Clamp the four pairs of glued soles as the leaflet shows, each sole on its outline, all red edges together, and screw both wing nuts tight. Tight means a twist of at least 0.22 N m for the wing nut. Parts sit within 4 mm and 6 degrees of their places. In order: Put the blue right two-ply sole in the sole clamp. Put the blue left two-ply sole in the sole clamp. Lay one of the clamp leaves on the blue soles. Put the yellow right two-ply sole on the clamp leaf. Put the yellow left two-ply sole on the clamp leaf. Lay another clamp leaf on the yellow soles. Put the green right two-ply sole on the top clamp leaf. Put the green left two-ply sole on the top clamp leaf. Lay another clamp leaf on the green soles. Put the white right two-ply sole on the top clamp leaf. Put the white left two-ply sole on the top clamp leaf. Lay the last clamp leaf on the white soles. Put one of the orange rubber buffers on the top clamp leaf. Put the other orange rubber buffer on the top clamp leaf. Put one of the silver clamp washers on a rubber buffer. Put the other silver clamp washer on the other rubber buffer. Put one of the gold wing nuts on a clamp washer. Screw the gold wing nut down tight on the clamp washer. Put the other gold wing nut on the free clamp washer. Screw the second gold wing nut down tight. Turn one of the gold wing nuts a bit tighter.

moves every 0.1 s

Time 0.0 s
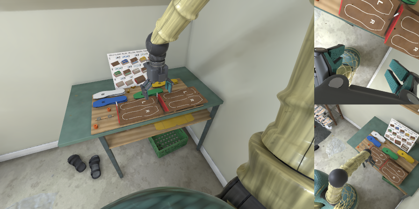C542 R497596377500600500591500542112e551456307

hold
R500498500
R500494500e500494500
R500487499e499487501
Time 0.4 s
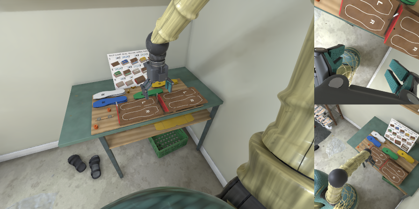C542 R497595377500600500591500542112e551457307

R499482499e499481501
R499477499e500479499
R500473500e502478496
R500475500e502479498
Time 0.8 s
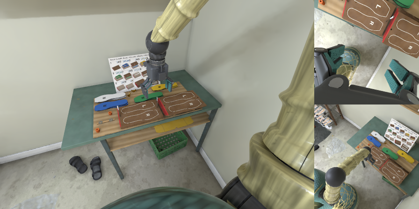C542 R498594377500600500591500542112e552456306

R500479500e500480500
R499481500e500480501
R499480500e500480500
R500480500e500480500
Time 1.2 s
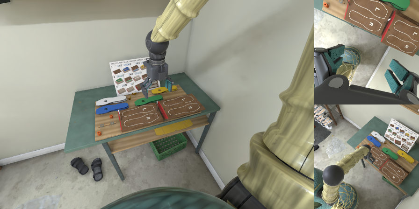C542 R497594377500600500591500542112e552456306

R500480500e500480500
R500480500e500480500
R499480500e500480500
R499480499e500480500
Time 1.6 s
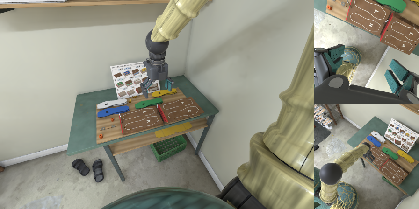C542 R497594377500600500591500542112e552456306

R500480499e500480500
R500480500e500480500
R500480500e500480500
R500481500e499480501
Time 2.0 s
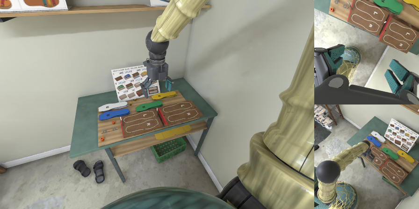C542 R498594377500600500591500542112e552456306

R500484500e498480503
R499490499e498485504
R499496499e499493502
R500499500
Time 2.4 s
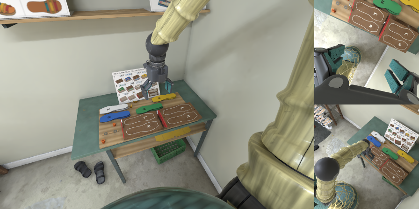C542 R497596377500600500591500542112e551456308

hold
hold
hold
hold
B501500505
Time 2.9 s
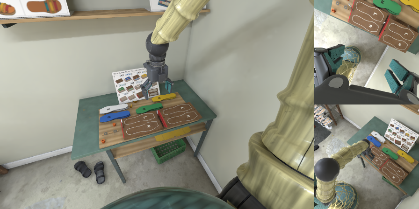C542 R497596377500600500591500542112e551456308

B504500514
B507500524
R497500501 B510500534
B512500543
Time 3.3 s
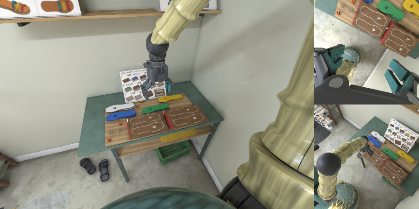C542 R497595377500600500591500542112e551456308

R498500500 B514501552
B516501559
R498500500 B518501564
R498500500 B520501570
